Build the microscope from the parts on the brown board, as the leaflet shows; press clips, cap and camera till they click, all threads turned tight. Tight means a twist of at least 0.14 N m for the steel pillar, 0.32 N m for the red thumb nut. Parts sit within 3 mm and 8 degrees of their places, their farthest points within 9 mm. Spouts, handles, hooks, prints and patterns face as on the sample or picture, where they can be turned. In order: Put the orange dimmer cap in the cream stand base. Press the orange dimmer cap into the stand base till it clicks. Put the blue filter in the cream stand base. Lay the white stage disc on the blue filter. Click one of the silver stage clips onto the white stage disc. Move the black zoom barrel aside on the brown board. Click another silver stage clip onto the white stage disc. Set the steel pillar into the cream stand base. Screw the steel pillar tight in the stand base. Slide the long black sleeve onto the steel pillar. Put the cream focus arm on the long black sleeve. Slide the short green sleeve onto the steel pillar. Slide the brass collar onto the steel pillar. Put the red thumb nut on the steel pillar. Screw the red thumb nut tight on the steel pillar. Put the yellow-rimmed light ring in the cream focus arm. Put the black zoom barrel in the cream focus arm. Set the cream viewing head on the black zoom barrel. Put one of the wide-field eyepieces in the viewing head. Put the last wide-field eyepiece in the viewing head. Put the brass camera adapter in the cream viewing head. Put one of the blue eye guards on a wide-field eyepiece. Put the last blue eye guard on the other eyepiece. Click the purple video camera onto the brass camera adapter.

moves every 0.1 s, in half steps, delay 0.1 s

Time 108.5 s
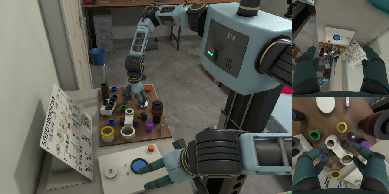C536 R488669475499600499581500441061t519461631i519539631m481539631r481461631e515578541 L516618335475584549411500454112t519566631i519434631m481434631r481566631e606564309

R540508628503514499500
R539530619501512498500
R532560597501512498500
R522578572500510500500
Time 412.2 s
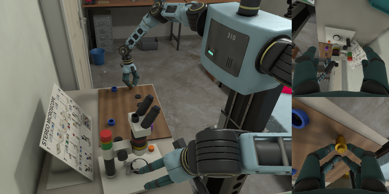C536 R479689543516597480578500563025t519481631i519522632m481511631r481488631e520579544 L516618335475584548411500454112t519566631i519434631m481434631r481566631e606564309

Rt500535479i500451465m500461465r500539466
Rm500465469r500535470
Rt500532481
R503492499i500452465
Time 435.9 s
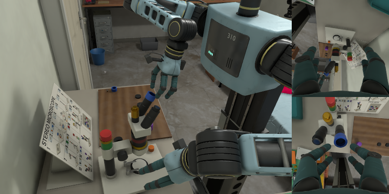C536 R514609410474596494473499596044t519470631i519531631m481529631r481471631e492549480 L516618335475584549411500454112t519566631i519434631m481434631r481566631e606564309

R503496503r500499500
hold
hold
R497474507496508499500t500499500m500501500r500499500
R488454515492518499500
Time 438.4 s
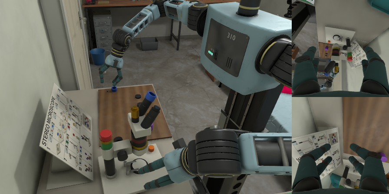C536 R453648486466591477593536505045t519469631i519531631m481530631r481470631e525571548 L516618335475584548411500454112t519566631i519434631m481434631r481566631e606564309

R482570628472558490500
R487570627472558490500
R490568629473556488500
R491568627473556488500
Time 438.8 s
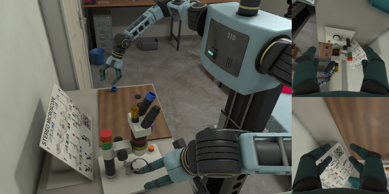C536 R450660507464589473591527468045t519469631i519531631m481530631r481470631e530571550 L516618335475584548411500454112t519566631i519434631m481434631r481566631e606564309

R493572628473556488500
R492574625473556488500
R493576617473554486500
R492574606475550486500
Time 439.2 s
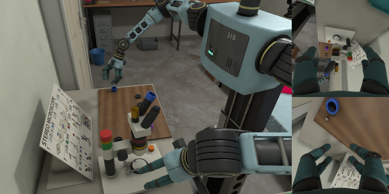C536 R449673528463588470577512438045t519469631i519531631m481530631r481470631e527574549 L516618335475584548411500454112t519566631i519434631m481434631r481566631e606564309

R493564583480540490500
R494552557485530494500
R498542533490518498500e469528475
R502534518496510499500
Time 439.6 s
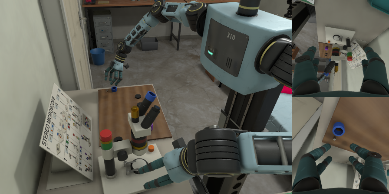C536 R448683539461587468564500423045t519469631i519531631m481530631r481470631e520579544 L515618335475584548411500454112t519566631i519434631m481434631r481566631e606564309

R501520509
hold
R503502499500502500500
hold
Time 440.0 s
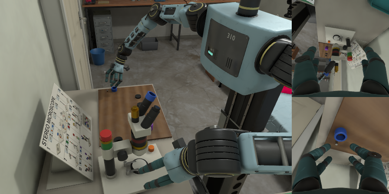C536 R447685541461587469563500422045t519469631i519531631m481530631r481470631e518581543 L516618335475584548411500454112t519566631i519434631m481434631r481566631e606564309

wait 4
R503498499
hold
R503498499
hold
hold
R503520499500498500500
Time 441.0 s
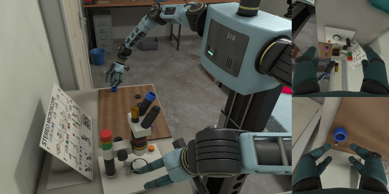C536 R448685540461587469562500422045t519469631i519531631m481530631r481470631e519581543 L516618335475584548411500454112t519566631i519434631m481434631r481566631e606564309

R503540499
R503550499
R502544501
R502528501
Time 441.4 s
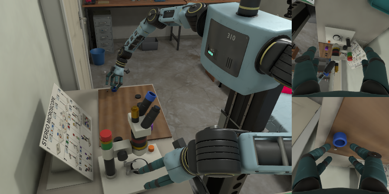C536 R448692540461587468563500422045t519469631i519531631m481530631r481470631e516587539 L515618335475584548411500454112t519566631i519434631m481434631r481566631e606564309

hold
hold
hold
hold
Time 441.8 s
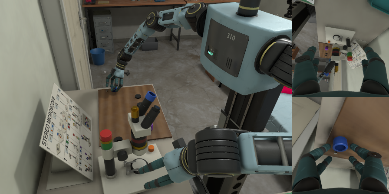C536 R448694540461587469563500422045t519469631i519531631m481530631r481470631e515589538 L516618335475584548411500454112t519566631i519434631m481434631r481566631e606564309

hold
Rt500512500i500488500m500488500r500512500
R503500499
Rt500513500i500488500m500487500r500512500
Rt500500499i500500499m500487500r500512500
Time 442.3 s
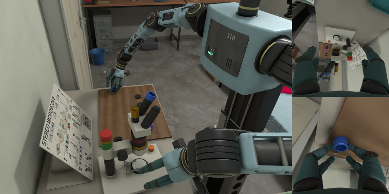C536 R448694540461587469563500422031t519477632i519525632m481520631r481480631e515589538 L516618335475584548411500454112t519566631i519434631m481434631r481566631e606564309

Rt500508497i500487496m500491497r500508497
R502500501t500521491i500467485m500475486r500524487
Rt500532484i500453472m500465473r500536474
Rt500534481i500451467m500467473r500533474
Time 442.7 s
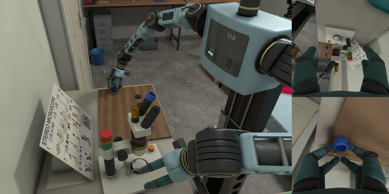C536 R448694540461587469563500422029t519479631i519524631m481504626r481494626e515589538 L516618335475584548411500454112t519566631i519434631m481434631r481566631e606564309

Rt500534482i500450466m500471477r500530477
hold
R503492497
R504480495
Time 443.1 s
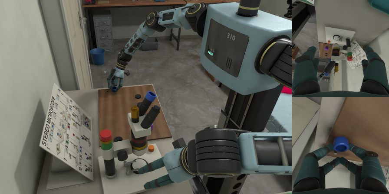C536 R448694540461587469563500422028t519480630i519524631m481504626r481495626e515589538 L516618335475584548411500454112t519566631i519434631m481434631r481566631e606564309

R506460483504496501500
R513438464507488503500
R522424442514476503500
R529418421521462508500
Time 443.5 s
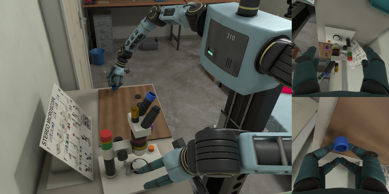C536 R449686536462588470567504426028t519480630i519524631m481504626r481495626e519579544 L515618335475584548411500454112t519566631i519434631m481434631r481566631e606564309

R531418405526452510500
R534418393530446511500
R533416389532442512500
R534416387532442512500
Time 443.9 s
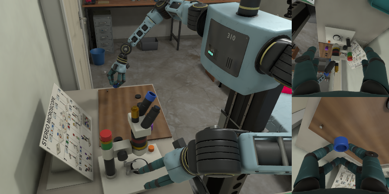C536 R455673519466590474585518450028t519480630i519524631m481504626r481495626e530573550 L516618335475584548411500454112t519566631i519434631m481434631r481566631e606564309

R534418385533440510500
R537420384533440508500
R539420384533438508500
R541420383531438507500
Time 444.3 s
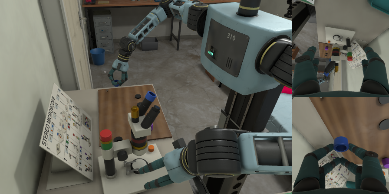C536 R461659499468593480595529486028t519480630i519524631m481504626r481495626e532572551 L516618335475584548411500454112t519566631i519434631m481434631r481566631e606564309

R543422384530438505500
R547424385529438502500
R551424387529436502500
R553424387527436502500
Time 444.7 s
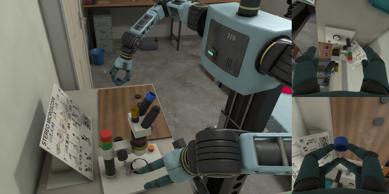C536 R468646480472595486591531526028t519480630i519524631m481504626r481495626e525571548 L516618335475584548411500454112t519566631i519434631m481434631r481566631e606564309

R554424390528436500500
R558424391526436499500
R561422393527436497500
R563424393525436496500
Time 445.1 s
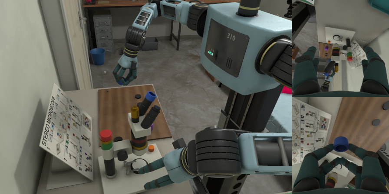C536 R478633462476597492575524562028t519480630i519524631m481504626r481495626e512568539 L516618335475584548411500454112t519566631i519434631m481434631r481566631e606564309

R565424394525434496500
R569424395524434494500
R573424397524434494500
R574424399522436493500
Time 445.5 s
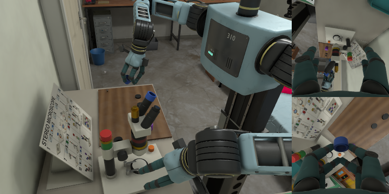C536 R489620444480598498546511588028t519480630i519524631m481504626r481495626e498562521 L516618335475584548411500454112t519566631i519434631m481434631r481566631e606564309

R576424400521436491500e455442368
R578424401521436491500e469440367
R579424403521434489500e482442365
R579426403519434488500
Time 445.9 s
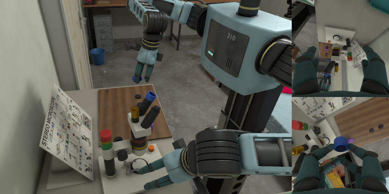C536 R501608427483598504510497599028t519480630i519524631m481504626r481495626e491552499 L516618335475584548411500454112t519566631i519434631m481434631r481566631e606564309

R579430402518434487500
R580438395518436485500
R574458393516436485500
R561494395516438485500
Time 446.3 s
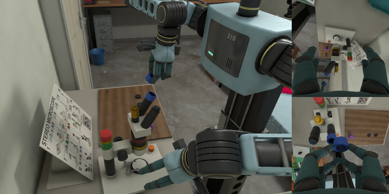C536 R514597410488599511472486595028t519480630i519524631m481504626r481495626e493546475 L516618335475584548411500454112t519566631i519434631m481434631r481566631e606564309

R541530407512442485500
R517552436509454488500t499532484i500450465
R501558464505468491500
R490550486502482494500
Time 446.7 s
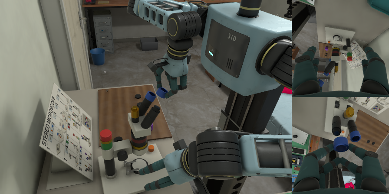C536 R519603397491598515445483582028t518480630i519524631m481504626r481495626e496551460 L516618334475584549411500454112t519566631i519434631m481434631r481566631e606564309

R491538497
R494520500498496499500
hold
hold
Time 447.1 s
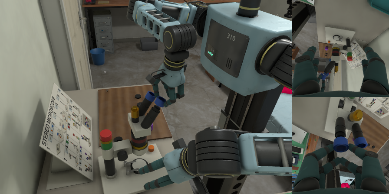C536 R518608396492599515441483579028t518480630i519524631m481504626r481495626e496553459 L516618335475584548411500454112t519566631i519434631m481434631r481566631e606564309

hold
R501500503
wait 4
R502500505
hold
hold
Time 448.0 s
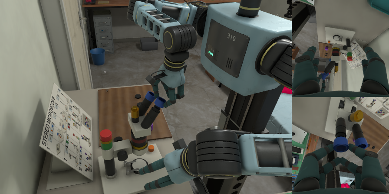C536 R518608396492599515441483579028t518480630i519524631m481504626r481495626e496553460 L516618335475584549411500454112t519566631i519434631m481434631r481566631e606564309

hold
hold
R500502504501502503500
R501506503502502507500
R499510502503504510500
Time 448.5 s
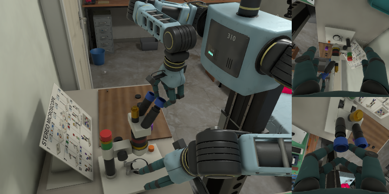C536 R518609396491598516442482579028t518480630i519524631m481504626r481495626e496553459 L516618335475584549411500454112t519566631i519434631m481434631r481566631e606564309

R497512501501502509500
R496512500
R496512500t501532484i499450464
R495512502
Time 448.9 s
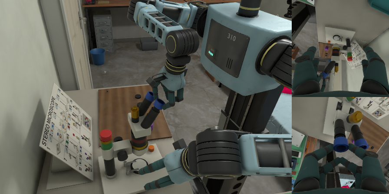C536 R517611395487598516443479580028t518480630i519524631m481504626r481495626e497553458 L516618335475584549411500454112t519566631i519434631m481434631r481566631e606564309

R495512502
R493512502
R494512500
R494512500
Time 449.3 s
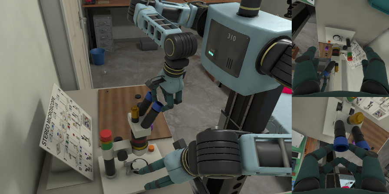C536 R516613395487598516443480580028t519480630i519524631m481504626r481495626e496554458 L516618335475584549411500454112t519566631i519434631m481434631r481566631e606564309

R493512502
R495512502
R495512502
hold
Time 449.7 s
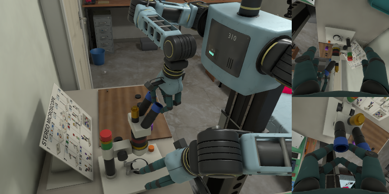C536 R516614395487598516443480580028t519480630i519523631m481504626r481495626e496555458 L516618335474584548411500454112t519566631i519434631m481434631r481566631e606564309

R497500503
R499500504
hold
hold
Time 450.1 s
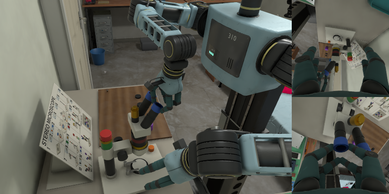C536 R515613395487598516443480580028t519480630i519523631m481504626r481495626e496555458 L516618335475584549411500454112t519566631i519434631m481434631r481566631e606564309

hold
hold
R501502503i499450464
R502500501i499450464
Ri499450464
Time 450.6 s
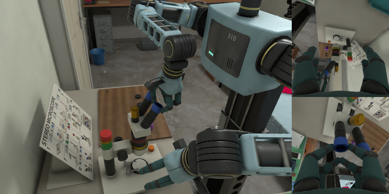C536 R516613395487598516443480580028t519480630i519523631m481504626r481495626e497555458 L516618335475584549411500454112t519566631i519434631m481434631r481566631e606564309

R502500501i499450464
Ri499450464
Ri499450464
Ri499450464
Ri499450464
Ri499450464
Rt500532485i499450464
Ri499450464
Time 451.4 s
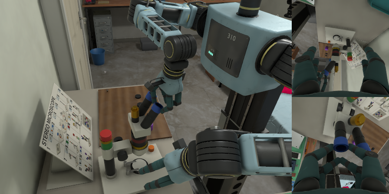C536 R516613394487598516443479580028t519480630i519523631m481504626r481495626e497555457 L516618335475584549411500454112t519566631i519434631m481434631r481566631e606564309

Ri499450463
Rt500517494i499470487m500484490r500516490
R501500503t500501500i500501500m500499500r500499500
R501498503t500498500i500502500m500502500r500498500
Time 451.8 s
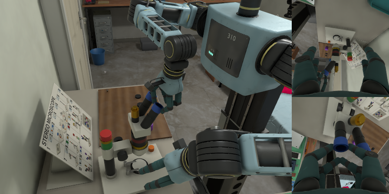C536 R516613394487598516443479580030t519479631i519524631m481505626r481494626e497555457 L516618335475584549411500454112t519566631i519434631m481434631r481566631e606564309

Rt500496500i500504500m500504500r500496500
R503498503t500490500i500507500m500516502r500486502
Rt500490500i500508499m500519503r500483503
R507490505t500496501i500505500m500518504r500484504
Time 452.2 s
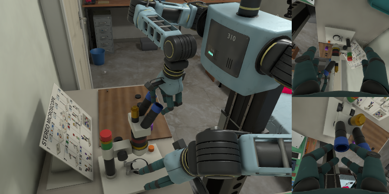C536 R516613394487598516443479580045t519470631i519531631m481517628r481483628e497555457 L516618335475584549411500454112t519566631i519434631m481434631r481566631e606564309

R512480507i500499500m500512503r500489503
R516472508t500501500m500507502r500493502
R518470509i500497500m500504501
R514476509
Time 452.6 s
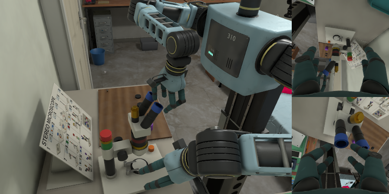C536 R518610395487598516443480580045t519470631i519531631m481528631r481472631e497553458 L516618335475584549411500454112t519566631i519434631m481434631r481566631e606564309

R510484508r500498500
Rm500501500
hold
hold
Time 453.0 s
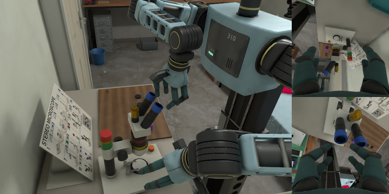C536 R519608395487598516443480580045t519470631i519530631m481529631r481470631e497552458 L516618335475584549411500454112t519566631i519434631m481434631r481566631e606564309

R501474503500502500500i500499500m500499500r500501500
R504450508498506499500t500507499i500489498m500489498r500511498e508464507
R510444529496510499500t500501500i500498500m500499500r500501500e504448529
R520460556494514498500t500511498i500484496m500485496r500515496
R526508580493514497500t500499501i500503501m500504501r500497501
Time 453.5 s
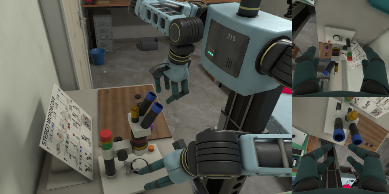C536 R520601397488598515446481582036t519473631i519525631m481525630r481475630e498545462 L516618335475584549411500454112t519566631i519434631m481434631r481566631e606564309

R528556591493516497500
R526594595493516497500t500495501
R524608596495516496500
R517612596495516496500i500502500e471562572
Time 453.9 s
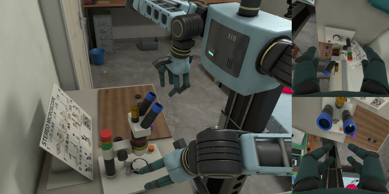C536 R524610412490599511454485588038t519473631i519527631m481527631r481473631e492550474 L516618335475584549411500454112t519566631i519434631m481434631r481566631e606564309

R510612593495516496500
R498614591493516495500
R485614591493516495500
R472612588493516495500
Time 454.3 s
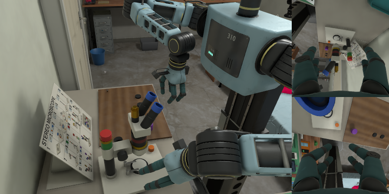C536 R524629427494599508462490592040t519472631i519528631m481528631r481473631e489560488 L516618335475584549411500454112t519566631i519434631m481434631r481566631e606564309

R460612583494516498500
R451610580494516498500
R444610575494516498500
R441610572494516498500
